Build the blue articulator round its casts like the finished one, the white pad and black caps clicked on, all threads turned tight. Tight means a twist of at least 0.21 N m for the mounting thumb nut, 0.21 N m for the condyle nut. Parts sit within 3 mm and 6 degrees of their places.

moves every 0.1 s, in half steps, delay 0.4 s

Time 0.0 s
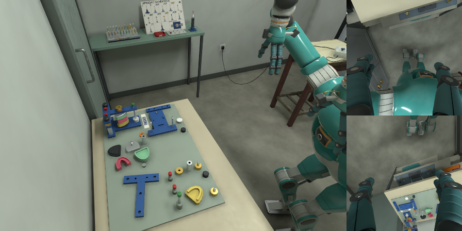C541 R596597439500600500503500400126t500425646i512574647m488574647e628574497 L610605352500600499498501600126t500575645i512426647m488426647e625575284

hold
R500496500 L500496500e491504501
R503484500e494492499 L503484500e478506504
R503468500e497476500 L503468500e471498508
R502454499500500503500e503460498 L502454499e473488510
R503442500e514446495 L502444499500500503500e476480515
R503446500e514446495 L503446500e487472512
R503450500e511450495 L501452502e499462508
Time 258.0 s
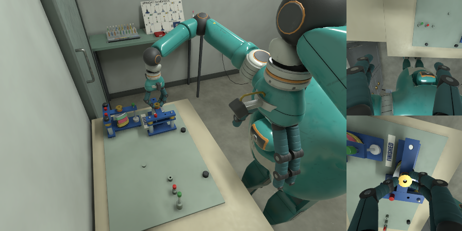C541 R479645435500600499587501550019t500481644i512517645m488518646e532572486 L540575313500600500472500596126t500575645i512426647m488426647e570553255

R501512504500622500500
R501512504500622500500
R502512503499622498500
R502514503499622498500
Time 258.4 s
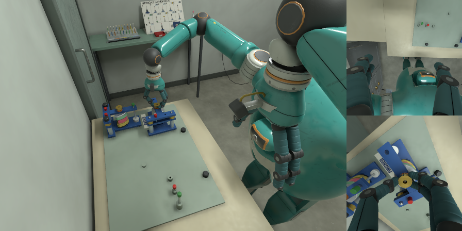C541 R479645436500600499596500471018t500482644i512517645m488518645e532571486 L540575313500600500472500596126t500575645i512426647m488426647e570553255

R502514503502622499500
R502512503502622499500e498496497
R502512503499622498500e500492497
R501514502499624498500
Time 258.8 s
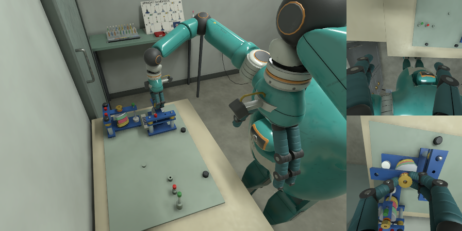C541 R479645436499600499538499407018t500482644i512517645m488518645e533571487 L540575313500600500472500596126t500575645i512426647m488426647e570553255

R503514500500624497500
R503512500500622497500
R501512502502622499500
R501512502502622499500
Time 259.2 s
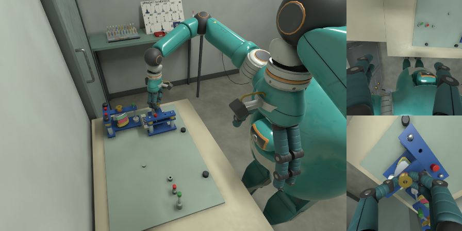C541 R480645436499600499453499412018t500482644i512517645m488518645e533570486 L540575313500600500472500596126t500575645i512426647m488426647e570553255

R501514502499622498500
R501514502499622498500e497496495
R500512500499622498500
R500512500499622498500
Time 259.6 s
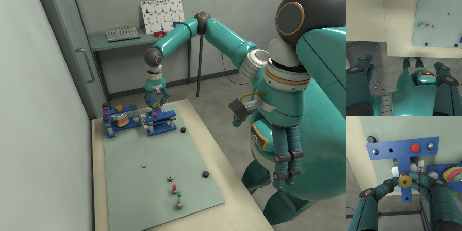C541 R480646435499600499402499482018t500482644i512517645m488518645e532571486 L540575313500600500472500596126t500575645i512426647m488426647e570553255

R500514500499622498500
R500514503500622497500
R500512503500624497500
R500512503499622498500e498498497
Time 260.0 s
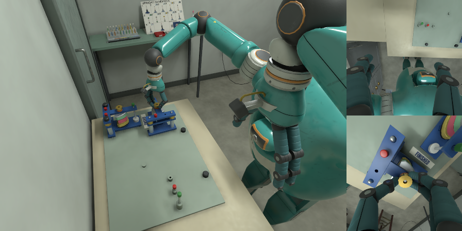C541 R480646435499600499423500564018t500482644i512517645m488518645e532570486 L540575313500600500472500596126t500575645i512426647m488426647e570553255

R500508500499596498500e502492499
R500500500499548498500
R500498500
R500498500
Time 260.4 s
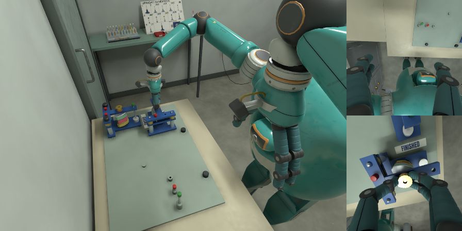C541 R479646435499600500501500600018t500482644i512517645m488518645e532570486 L540575313500600500472500596126t500575645i512426647m488426647e570553255

hold
hold
R500496500t500512496i500492498m500489497
R500494500500496500500t500500499i500499500m500499500
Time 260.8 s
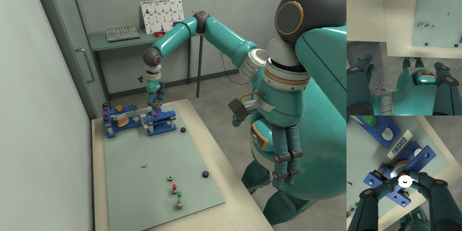C541 R479645435500600499543500590018t500482644i512517645m488518646e532569485 L540575313500600500472500596126t500575645i512426647m488426647e570553255

R500494500500486500500t500499500i500501500m500501500
R502496499500470500500t500498500i500503500m500502500
R502500499500438500500t500499500m500502500
R503500500500408500500m500501499
R503500500500394500500i500500499m500501499
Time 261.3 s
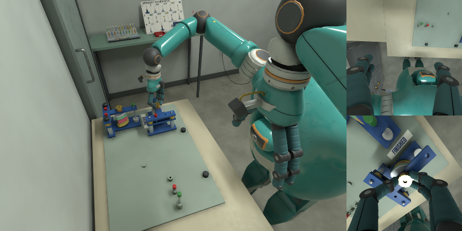C541 R479645435500600499542500591020t500481644i512518646m488519646e532569485 L540575313500600500472500596126t500575645i512426647m488426647e570553255

R503502500500390500500
R503502500500390500500
R501500502500388500500e502496499
R501500502500388500500i500499500
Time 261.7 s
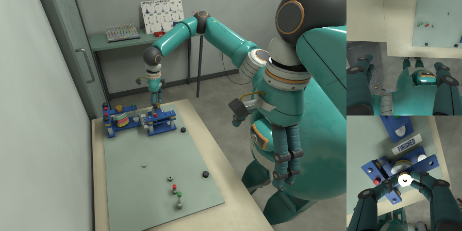C541 R479644435500600499501501600025t500478644i512521646m488521646e532570486 L540575313500600500472500596126t500575645i512426647m488426647e570553255

R501500502501388502500
R501502502501390502500i500501501m500501501
R501502502502390499500
R500500503502390499500m500501500
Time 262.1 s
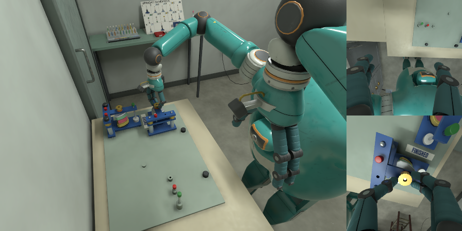C541 R480644435500600499428501570026t500478644i512521645m488522646e532570486 L540575313500600500472500596126t500575645i512426647m488426647e570553255

R500500503500388500500
R500500503500388500500e503496500
R498500501500388500500
R497500500500390500500i500499499
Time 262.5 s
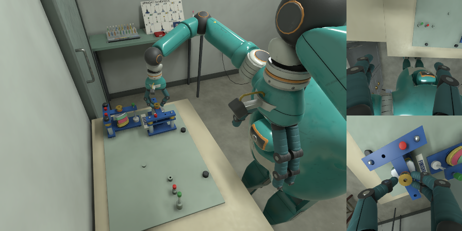C541 R480644435500600500400500495027t500478644i512522646m488522646e533570486 L540575313500600500472500596126t500575645i512426647m488426647e570553255

R498502501502390499500
R498500501502388499500t500499500i500500499
R498500501500388500500t500498500i500501500
R497500500500388500500m500500501e499498498
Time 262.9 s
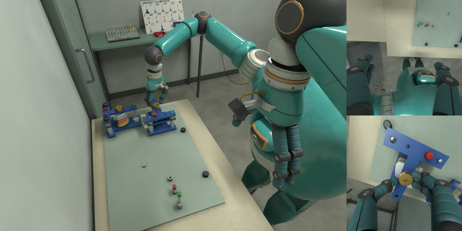C541 R480644436499600499436499423027t500478644i512523646m488523646e533570487 L540575313500600500472500596126t500575645i512426647m488426647e570553255

R497500500500388500500i500501501m500501501
R499500498500390500500t500499501
R500502500500396500500
R500500500500434500500t500499501
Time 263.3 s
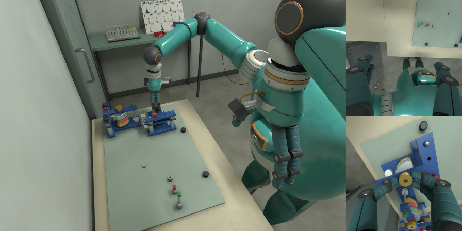C541 R479644436500600499512499401028t500478644i512522645m488523646e533571487 L540575313500600500472500596126t500575645i512426647m488426647e570553255

Ri500501500
hold
hold
Rt500505500i500495500m500495500
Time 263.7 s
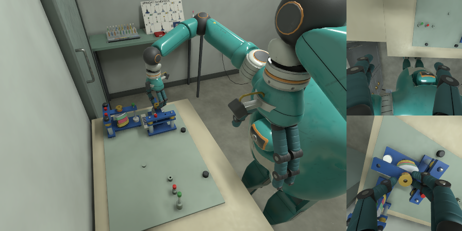C541 R479644436500600499580499439030t500476645i512523646m488524647e532571486 L540575313500600500472500596126t500575645i512426647m488426647e570553255

Ri500495500
Rt500505500m500495500
Rt500501500i500499500m500499500
Rt500509496i500494498m500492497
Rt500519492i500487495m500485494
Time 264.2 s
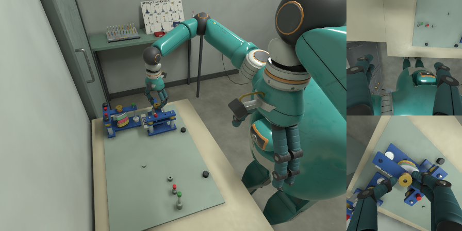C541 R479644436500600499586500448030t500476646i512524646m488523647e532572487 L540575313500600500472500596126t500575645i512426647m488426647e570553255

Rt500526487i500481492m500479491
Rt500522490i500485494m500481493
R500504500t500517493i500489496m500485495
R500512500
R500516500501524502500
R501518502500570500500t500519492i500487496m500482494e498498497
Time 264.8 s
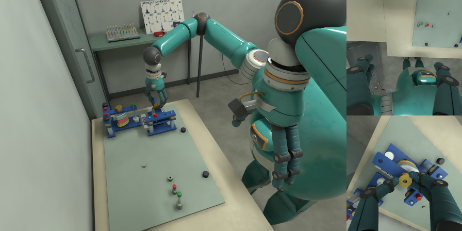C541 R479645436500600499586499448020t500482645i512518645m488520646e532572487 L540575313500600500472500596126t500575645i512426647m488426647e570553255

R501518502500604500500t500521490i500485495m500481493e498496497
R501514502500616500500t500524489i500484495m500479493
R503512500499618498500m500480492
R504512502499618498500t500523489
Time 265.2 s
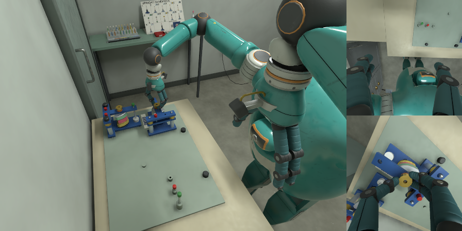C541 R479645436499600499582500443019t500482644i512517645m488520646e532572487 L540575313500600500472500596126t500575645i512426647m488426647e570553255

R501512502500616497500i500484494
R501512502502616499500
R503512500500618500500e497498495
R501512502500616500500e499498498
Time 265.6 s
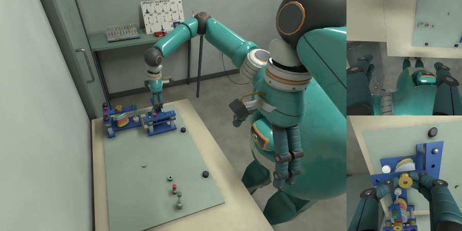C541 R479646436499600499516499401018t500482644i512517645m488519646e533571487 L540575313500600500472500596126t500575645i512426647m488426647e570553255

R501512502499616498500e498498497
R501512502499618498500
R501512502500594497500
R502512503500546497500
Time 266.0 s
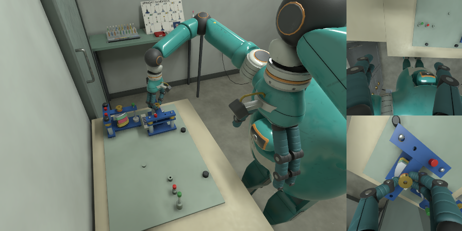C541 R480646435499600500437499423018t500482644i512517645m488519646e533571486 L540575313500600500472500596126t500575645i512426647m488426647e570553255

R502512503502514499500
hold
hold
R502508503t500533481i500475490m500471487
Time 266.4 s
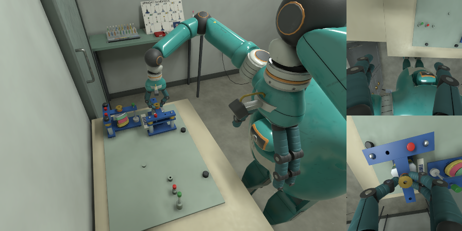C541 R480646435499600499401499489018t500482644i512517645m488519646e532570486 L540575313500600500472500596126t500575645i512426647m488426647e570553255

R502504503500506497500t500538475i500471486m500466483
R502504503499536498500i500470486
R501504502500568500500
R501504502500582500500t500537476i500471486
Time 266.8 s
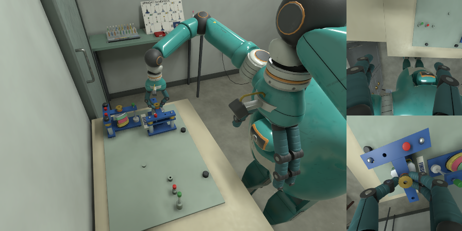C541 R480646435499600500400499495018t500483644i512517645m488519646e532570486 L540575313500600500472500596126t500575645i512426647m488426647e570553255

R501504502499586498500
R501504502499588498500
R501504502500582497500e497494495
R501504502502552499500
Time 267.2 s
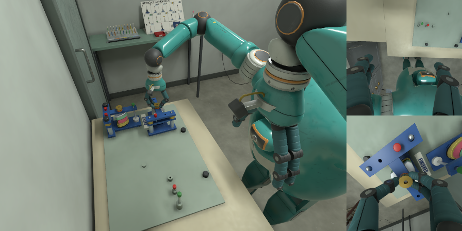C541 R480646435499600500404499527017t500483644i512517645m488519646e532571486 L540575313500600500472500596126t500575645i512426647m488426647e570553255

R501504502500520500500
hold
Rt500536477m500467483
R501504504500508497500
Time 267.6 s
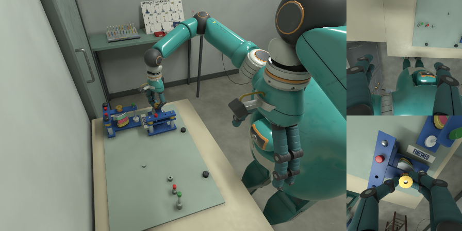C541 R480646435500600500434500575017t500483644i512517645m488519646e532570486 L540575313500600500472500596126t500575645i512426647m488426647e570553255

R501504504499536498500
R500504503500566500500
R500504503500582500500
R500504503499580498500
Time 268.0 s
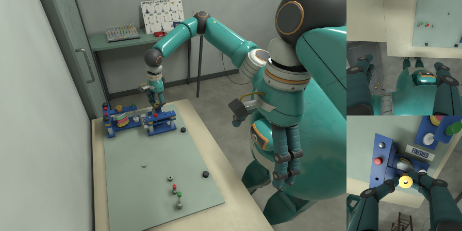C541 R480646435499600500437500578017t500483644i512517645m488519646e532570486 L540575313500600500472500596126t500575645i512426647m488426647e570553255

R502504503499552498500
hold
hold
hold
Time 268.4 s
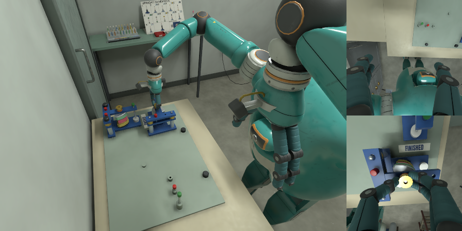C541 R479646435499600500478500598017t500483644i512516645m488519646e532570486 L540575313500600500472500596126t500575645i512426647m488426647e570553255

hold
hold
hold
R502500503t500520491i500485494m500482493
R502496503t500499500i500499500m500499500
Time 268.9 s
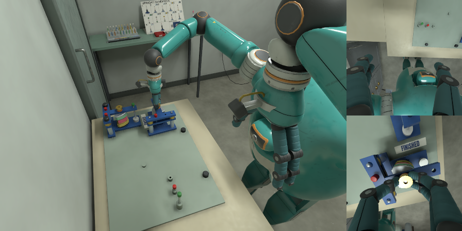C541 R479646435499600500492500600017t500483644i512516645m488519646e532570486 L540575313500600500472500596126t500575645i512426647m488426647e570553255

R501494502t500499500i500501500m500501500
R501490502t500498500i500503500m500503500
R503470500t500498500i500504500m500504500
R502452496500498500500i500503500
R506444474500486500500t500497500i500504500
R512452447500474500500t500496500i500504500m500502500
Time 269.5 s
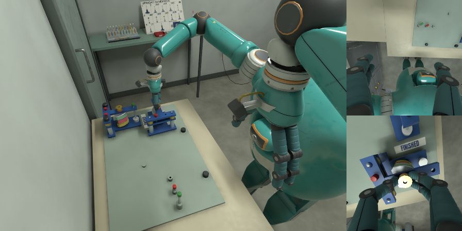C541 R479645435500600500493500600022t500480644i512517645m488520646e532570486 L540575313500600500472500596126t500575645i512426647m488426647e570553255

R516484420500458500500t500496501i500504501e464486464
R519514400500448500500m500502500e449490450
R522528390502444499500t500498501e442492440
R521530392500442500500
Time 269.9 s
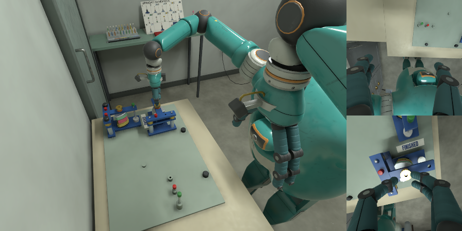C541 R480637433500600499489501599027t500478644i512521646m488524646e533569486 L540575313500600500472500596126t500575645i512426647m488426647e570553255

R522530390500442500500
R522530390500444500500
R522530390500442500500
R522532390499442498500e453508413
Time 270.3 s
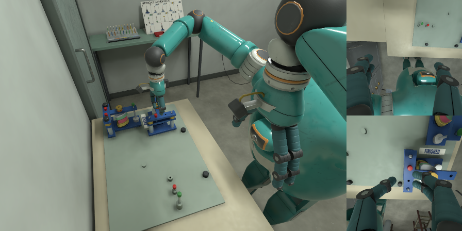C541 R484637413500600500456500590034t500474645i512525646m488525646e523566476 L540575313500600500472500596126t500575645i512426647m488426647e570553255

R522530390497444500500
R521528392498444501500
R524530392500442500500
R524528392500444500500
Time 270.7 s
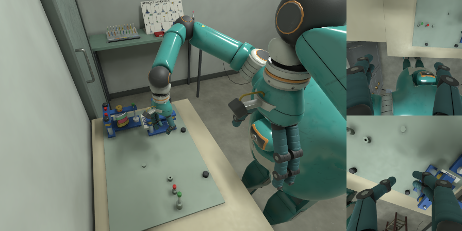C541 R489643390500600501422499563035t500474646i512525646m488526646e510568459 L540575313500600500472500596126t500575645i512426647m488426647e570553255

R523528395500444500500e484524398
R522528400500446500500e492522403
R516530422498458501500e497526424
R510528449497474500500e499522451
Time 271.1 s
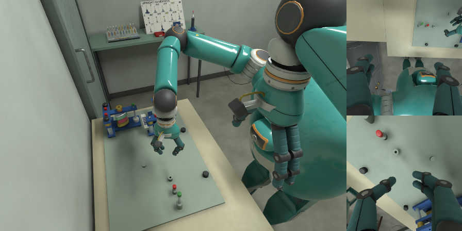C541 R493650367500600501403500524035t500474646i512525646m488526646e502572438 L540575313500600500472500596126t500575645i512426647m488426647e570553255

R505516477497488500500
hold
hold
R498500501
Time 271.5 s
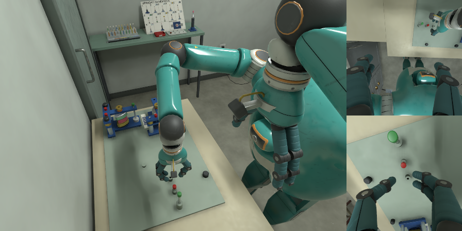C541 R498656346499600501401499487035t500474646i512525646m488526646e500577418 L540575313500600500472500596126t500575645i512426647m488426647e570553255

R498504501t500504500i500496500m500497500
R498520501t500505500i500495500m500496500
R498534501t500505500m500496500
R500526500t500505500i500495500m500496500
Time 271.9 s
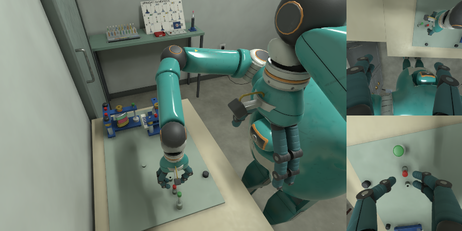C541 R498658343500600500402499481035t500474646i512525646m488526646e500578415 L540575313500600500472500596126t500575645i512426647m488426647e570553255

R499510498m500496500
Rm500496500
Rt500503499m500499500
Rt500504501i500497501m500498500
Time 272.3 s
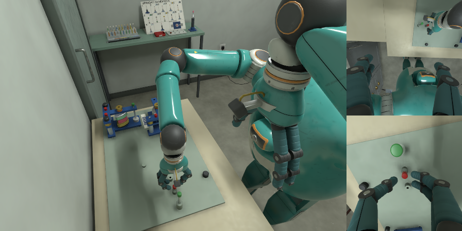C541 R498662344500600500402500482027t500478646i512521646m488523646e499581415 L540575313500600500472500596126t500575645i512426647m488426647e570553255

R502500499502500499500t500508498i500492497
Rt500508498i500492497
Rt500509497i500492497
Rt500508498i500492497
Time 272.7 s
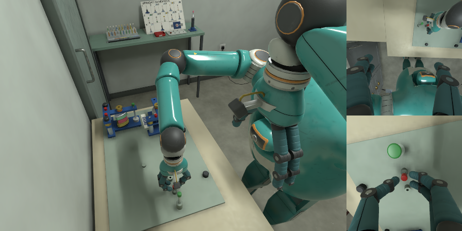C541 R498663343499600500402499482020t500481645i512518646m488519646e499582415 L540575313500600500472500596126t500575645i512426647m488426647e570553255

hold
hold
hold
hold
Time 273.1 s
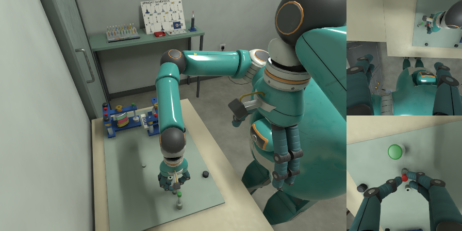C541 R498663343500600501402500482010t500488644i512513645m488518646e499582414 L540575313500600500472500596126t500575645i512426647m488426647e570553255

hold
R498482501
R498464504500496500500
R497456520500480500500
R495458541500460500500
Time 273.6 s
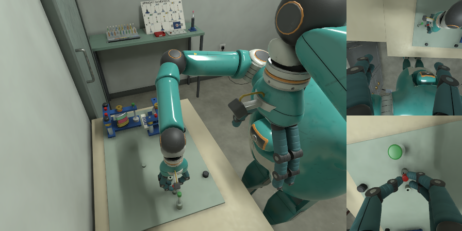C541 R498663343500600501402500482008t500490645i512513645m488518646e499582414 L540575313500600500472500596126t500575645i512426647m488426647e570553255

R486462567500434500500e501478570
R481466587500414500500e505480590
R481470597500404500500e511486598
R481472597500402500500e517488596
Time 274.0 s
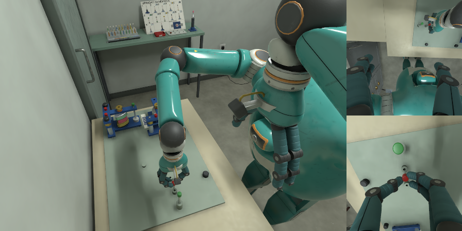C541 R498657345500600500403500476008t500490645i512513645m488518646e499579417 L540575313500600500472500596126t500575645i512426647m488426647e570553255

R481470597502400499500
R483472596502402499500
R482470599501400502500
R483470596501402502500
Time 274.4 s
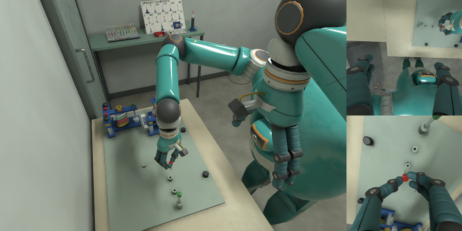C541 R495649362500600500432499427008t500490645i512513645m488518646e501575434 L540575313500600500472500596126t500575645i512426647m488426647e570553255

R483468596502400499500e543490577
R483470596502400499500e548488574
R483472593503402500500e549490568
R484474588503408500500e548494559
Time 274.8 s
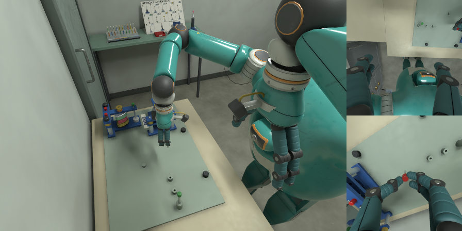C541 R491643382500600499498499400008t500490645i512513645m488518646e507573455 L540575313500600500472500596126t500575645i512426647m488426647e570553255

R487478571502426499500
R492488550500448500500
R496498525500472500500
R497500507
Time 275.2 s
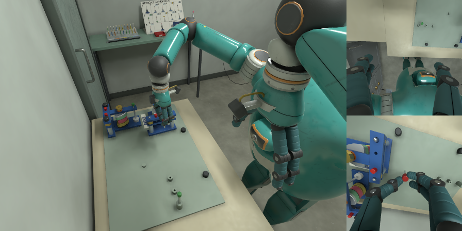C541 R487637403500600499565500424008t500490645i512513645m488518646e517571471 L540575313500600500472500596126t500575645i512426647m488426647e570553255

hold
hold
R508504519
R516510536
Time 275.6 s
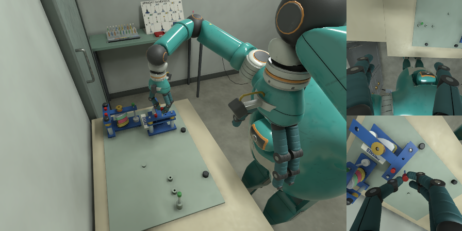C541 R485634414500600499589500455008t500490645i512513645m488518646e524571479 L540575313500600500472500596126t500575645i512426647m488426647e570553255

R517516537
R514518527
R508518514
R501514504
